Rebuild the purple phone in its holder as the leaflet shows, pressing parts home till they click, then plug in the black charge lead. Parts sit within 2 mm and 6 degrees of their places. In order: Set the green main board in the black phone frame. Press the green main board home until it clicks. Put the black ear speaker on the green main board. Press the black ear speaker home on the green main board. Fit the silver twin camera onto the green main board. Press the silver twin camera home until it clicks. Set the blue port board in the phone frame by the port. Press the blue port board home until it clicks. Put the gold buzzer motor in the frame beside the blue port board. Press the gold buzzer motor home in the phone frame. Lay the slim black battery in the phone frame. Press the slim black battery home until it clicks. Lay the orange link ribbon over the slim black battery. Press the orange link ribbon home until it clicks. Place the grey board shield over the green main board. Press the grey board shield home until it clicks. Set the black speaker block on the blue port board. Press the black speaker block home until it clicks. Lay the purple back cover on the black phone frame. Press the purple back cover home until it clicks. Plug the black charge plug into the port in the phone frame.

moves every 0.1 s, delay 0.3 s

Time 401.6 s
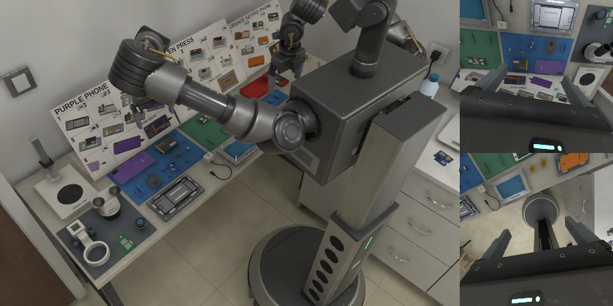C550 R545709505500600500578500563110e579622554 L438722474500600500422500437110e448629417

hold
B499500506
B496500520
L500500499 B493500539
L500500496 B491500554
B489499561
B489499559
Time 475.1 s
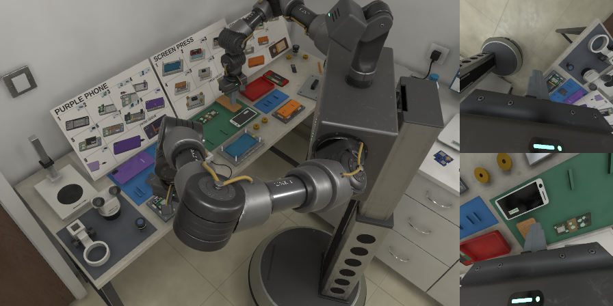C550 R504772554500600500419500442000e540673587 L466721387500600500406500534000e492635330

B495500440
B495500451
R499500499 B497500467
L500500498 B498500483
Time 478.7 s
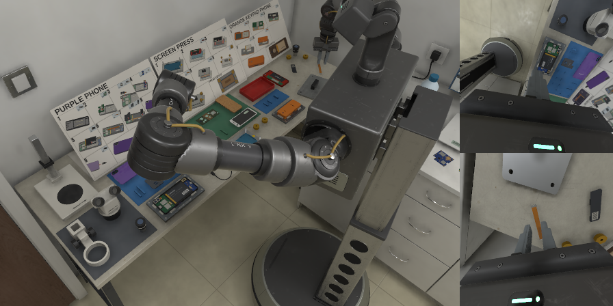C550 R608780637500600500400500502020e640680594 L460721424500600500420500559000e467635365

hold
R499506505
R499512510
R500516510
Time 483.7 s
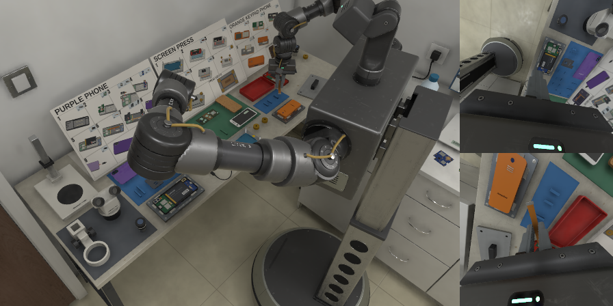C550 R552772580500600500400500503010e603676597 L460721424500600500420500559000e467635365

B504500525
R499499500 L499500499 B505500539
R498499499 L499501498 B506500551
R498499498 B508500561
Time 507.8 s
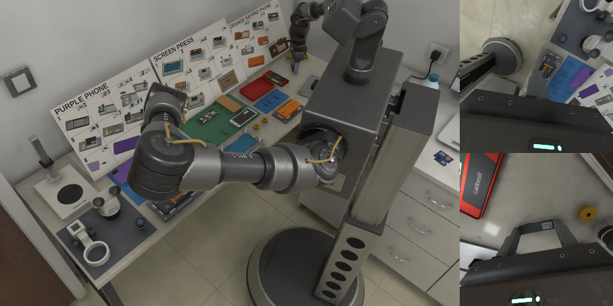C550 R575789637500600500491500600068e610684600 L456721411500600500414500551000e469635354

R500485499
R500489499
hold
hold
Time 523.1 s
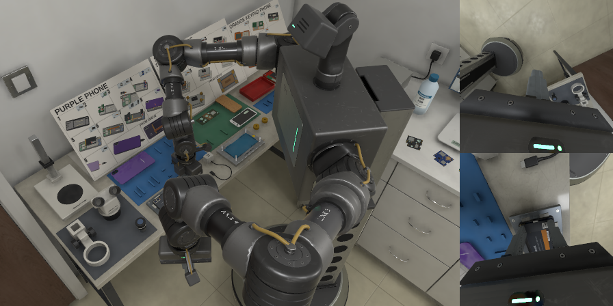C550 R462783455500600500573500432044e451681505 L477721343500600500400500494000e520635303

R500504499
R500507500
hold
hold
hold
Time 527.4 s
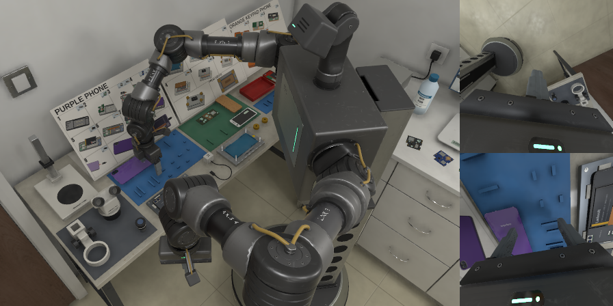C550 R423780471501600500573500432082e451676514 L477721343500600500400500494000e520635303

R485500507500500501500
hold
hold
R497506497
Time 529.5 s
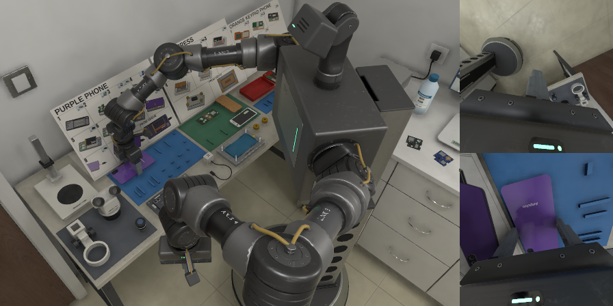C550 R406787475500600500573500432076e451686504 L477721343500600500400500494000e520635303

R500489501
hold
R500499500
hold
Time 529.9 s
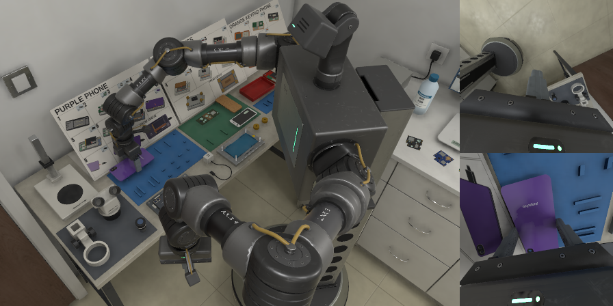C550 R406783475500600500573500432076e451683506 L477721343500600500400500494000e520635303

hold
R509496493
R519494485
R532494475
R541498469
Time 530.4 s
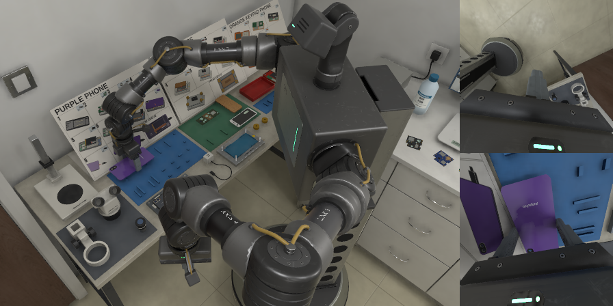C550 R406782475500600500573500432076e451682506 L477721343500600500400500494000e520635303

R545499465
R546500465
R547500464
R546500465
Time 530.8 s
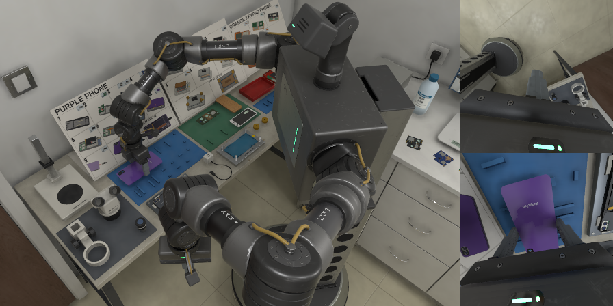C550 R417780467500600500573501432076e451679508 L477721343500600500400500494000e520635303

R545500464
R543501466
R533506474
R521511484
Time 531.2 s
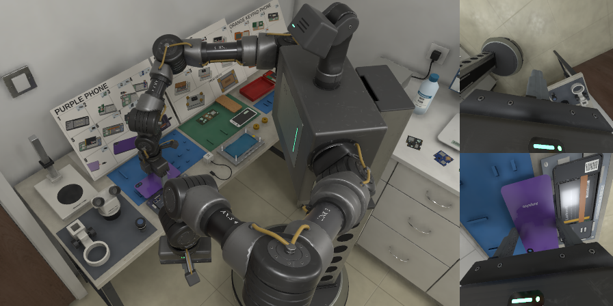C550 R436780453500600500573500432076e451680504 L477721343500600500400500494000e520635303

R510509493e501505492
Re500498496
hold
hold
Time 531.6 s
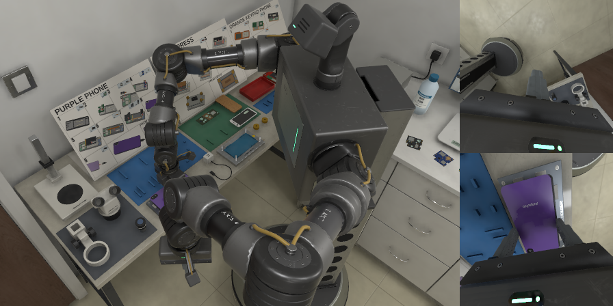C550 R450782443500600500573500432076e451684496 L477721343500600500400500494000e520635303

hold
R500500500
R500501500
R500504500
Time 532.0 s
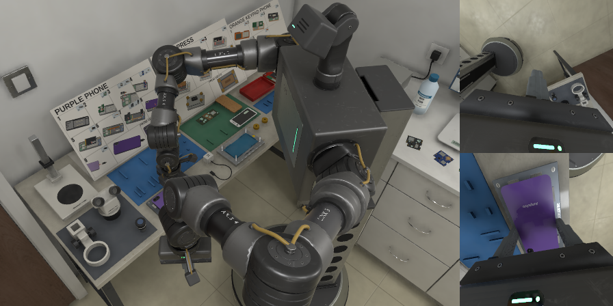C550 R451783442500600500573500432076e451683495 L477721343500600500400500494000e520636303

R500507500
R500506500
R500503500500500500510
R500501500500500500506
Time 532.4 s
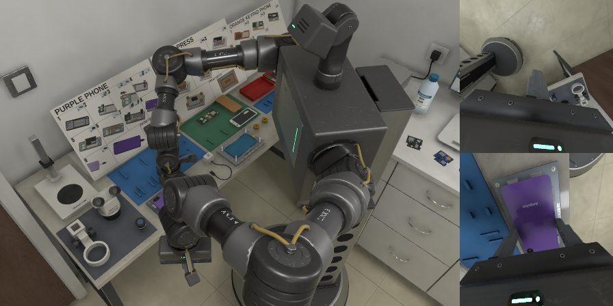C550 R451784442500600500573500432076e451684495 L477721343500600500400500494000e520635303

hold
hold
hold
hold
R500499500
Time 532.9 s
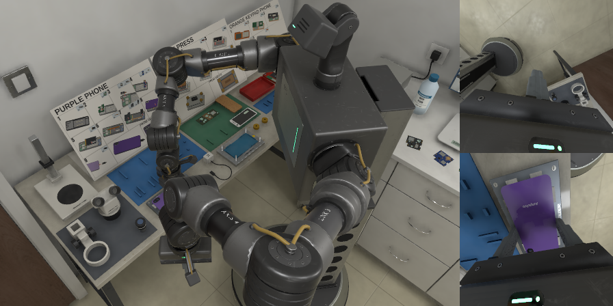C550 R451785442500600500573500432076e452685495 L477721343500600500400500494000e520635303

R501495500
R501492500
R500494500
hold
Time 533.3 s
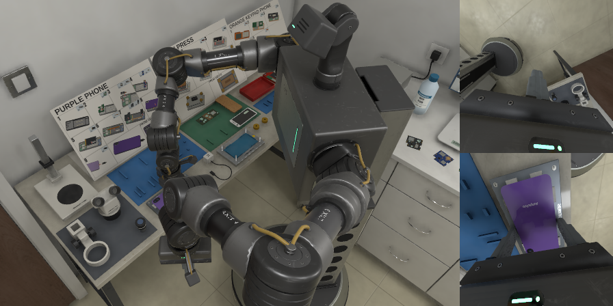C550 R451785442500600500573500432082e452685495 L477721343500600500400500494000e520636303

hold
R500501500500500501460
R500503500499500501460
R501505500499500500461
R500507501
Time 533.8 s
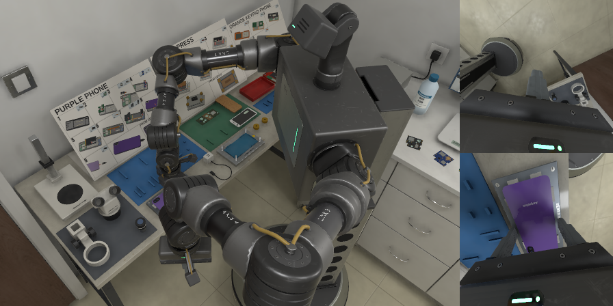C550 R451783442500600500573500432082e451684495 L477721343500600500400500494000e520635303

R500507501
R500510501
R500513501
R500515501
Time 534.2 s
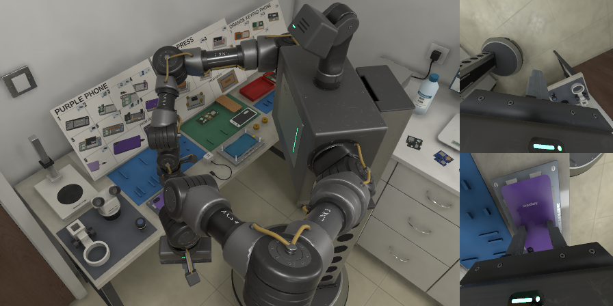C550 R451784442500600499573500432043e452685495 L477721343500600500400500494000e520635303

hold
hold
hold
R500501500
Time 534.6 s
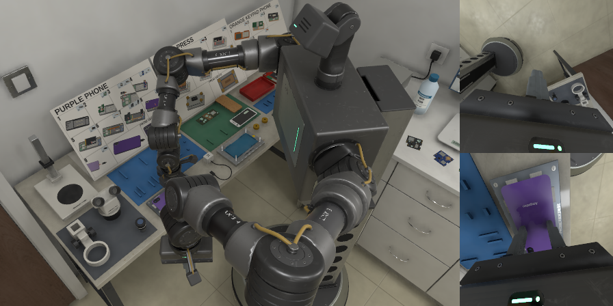C550 R451784442499600499573500432040e452685495 L477721343500600500400500494000e520635303

R502490502500502500479
R509486507500512500500
R519487514500524500500
R526494518500532500500
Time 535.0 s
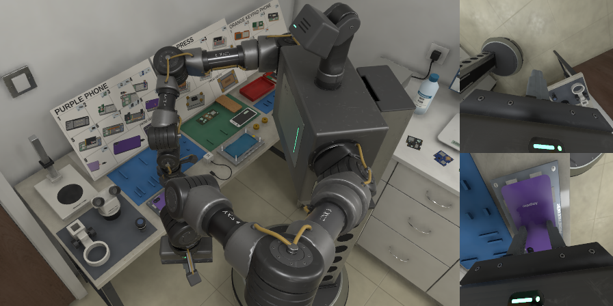C550 R451784442500600500573500432039e452685495 L477721343500600500400500494000e520636303

R528498520500535500500
R527501519500535500500e501505515
R526501519500535499500e500495511
R527500519500536499500e500494510
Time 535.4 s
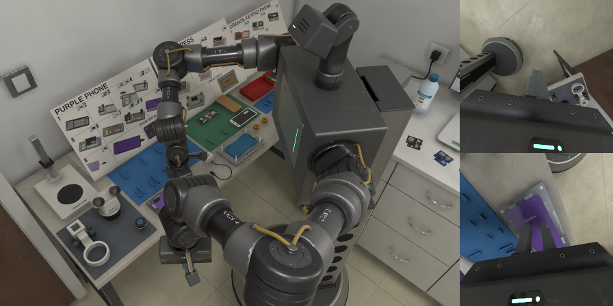C550 R458780448499600499547500412019e451684501 L477721343500600500400500494000e520636303

R528500520501536499500
R528499519501536500500
R527500520500536500500
R527500519500535500500e500496504
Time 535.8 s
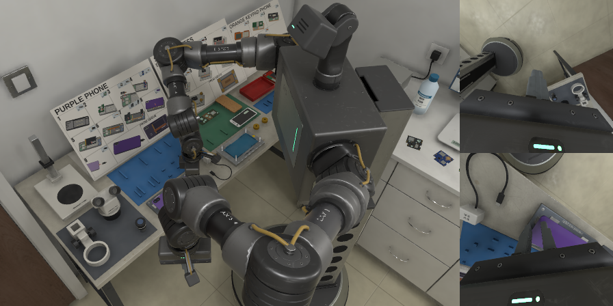C550 R469780456499600499499499400019e451684507 L477721343500600500400500494000e520636303

R526501519500534499500e500493501
R522503515500529500500
R517505511500521500500
R509504506501511499500
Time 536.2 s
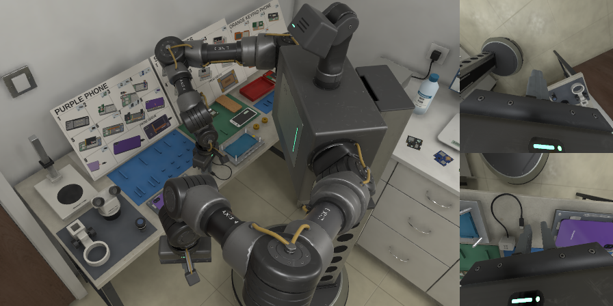C550 R479780464499600500452499412019e451686511 L477721343500600500400500494000e520635303

hold
R500501501500501500500
hold
R501500500500500500500
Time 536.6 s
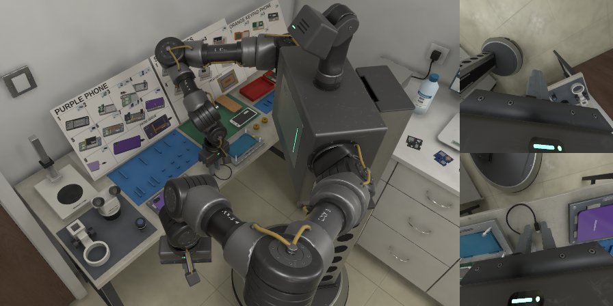C550 R485781468500600500432500427019e451686511 L477721343500600500400500494000e520636303

hold
R499503502
R496509505
R494514507500499500500
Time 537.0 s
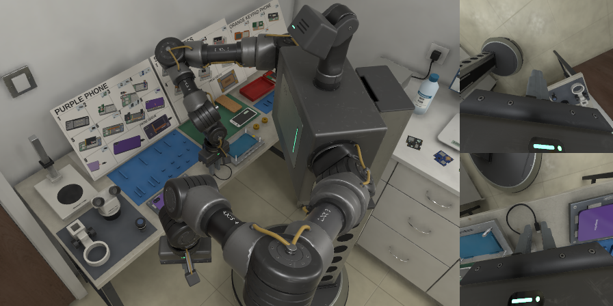C550 R485781468500600500431500427019e451686511 L477721343500600500400500494000e520636303

R495516506
R498513504
R499510502
R500505500
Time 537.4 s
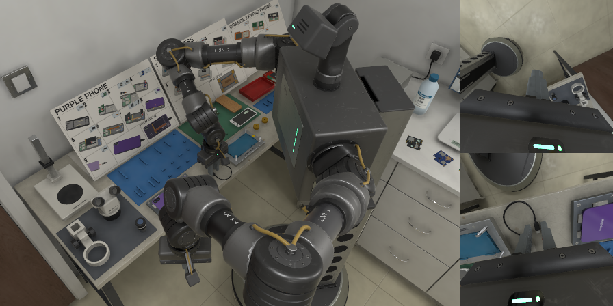C550 R483785470500600500432500427019e452689513 L477721343500600500400500494000e520636303

hold
hold
R500500500
R500500500500500500480
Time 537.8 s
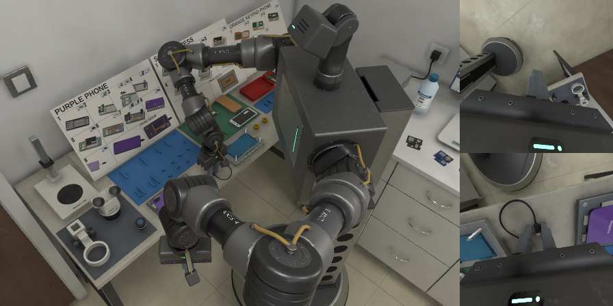C550 R483789470500600500432500427019e453692515 L477721343500600500400500494000e520636303

hold
hold
hold
hold
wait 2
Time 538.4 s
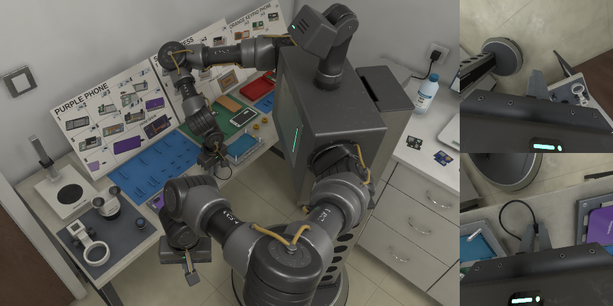C550 R483789470500600500432500427010e453693515 L477721343500600500400500494000e520636303

hold
R500495500
R500490500
R500486500
R500485500
R500489500
hold
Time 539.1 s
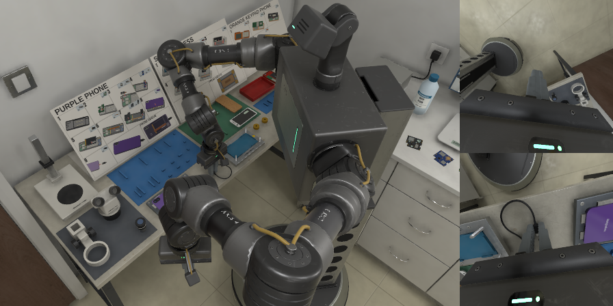C550 R483786470500600500432500427010e453691515 L477721343500600500400500494000e520636303

hold
hold
R498493499500495500500
R495488497500488500500
R492489495500478500500e499486497
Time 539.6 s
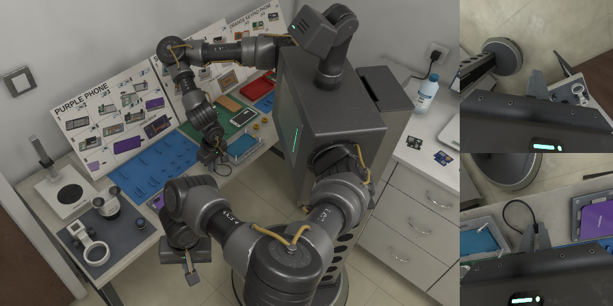C550 R483783470500600500432500427010e452688515 L477721343500600500400500494000e520636303

R491495494500470500500e499491498
R489499494500466500500e499493498
R489500494500465500500e499497499
R488500494500464500500e499497499
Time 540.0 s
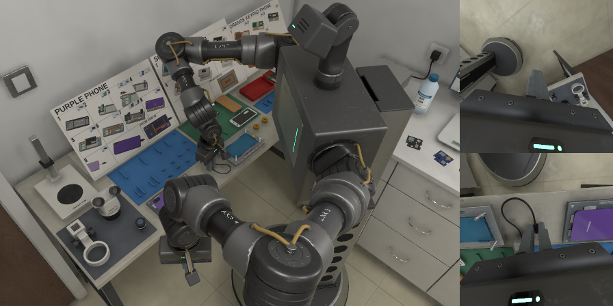C550 R481779469500600500449500414010e452684514 L477721343500600500400500494000e520635303

R489500494500464500500e500498497
R489500493500464500500e499496497
R488499493500464500500e499495497
R488500493500465500500e499496497
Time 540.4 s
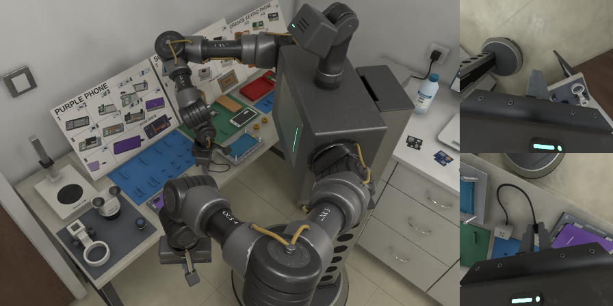C550 R477779466500600500496500400010e451682513 L477721343500600500400500494000e520635303

R488500493499465500500e500495496
R489501493500465500500e499496495
R490503494500468500500
R494512496500479500500
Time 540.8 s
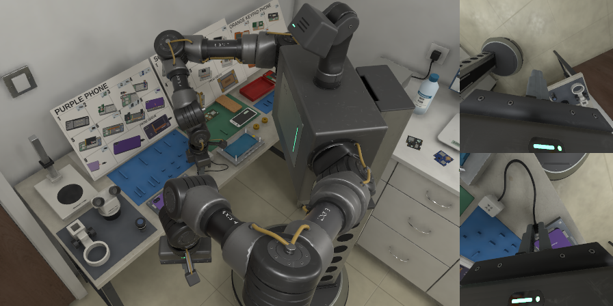C550 R472779463500600500544500410010e451681512 L477721343500600500400500494000e520635303

R497519499
R500516501
hold
hold
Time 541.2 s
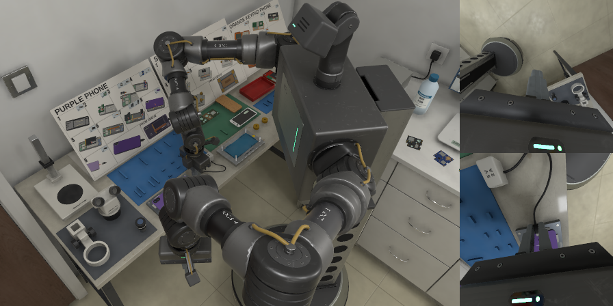C550 R469781461500600500572500431010e451681510 L477721343500600500400500494000e520635303

hold
hold
R498500498500499500500
R496500496
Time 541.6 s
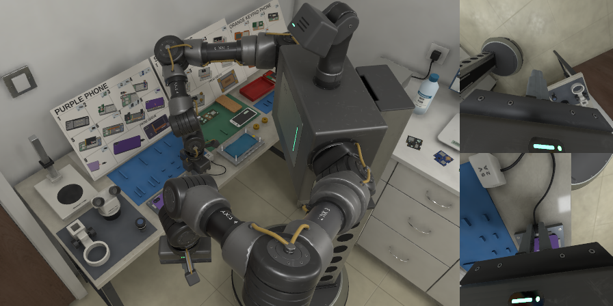C550 R469785461500600500573500432010e451684510 L477721343500600500400500494000e520635303

R495500495
R494500495
R493500494
R492500492
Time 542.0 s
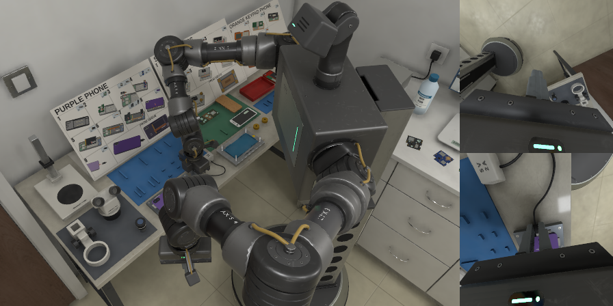C550 R468785460500600500574500432010e451684509 L477721343500600500400500494000e520635303

R491500491
R490500490
R492500492
L499501498
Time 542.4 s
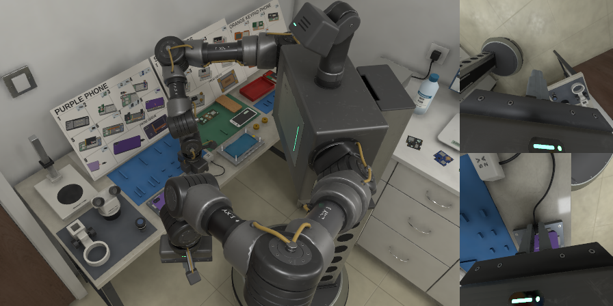C550 R467785459501600501574500432010e451684508 L477721344500600500400500494000e520635303

hold
hold
hold
R495500494
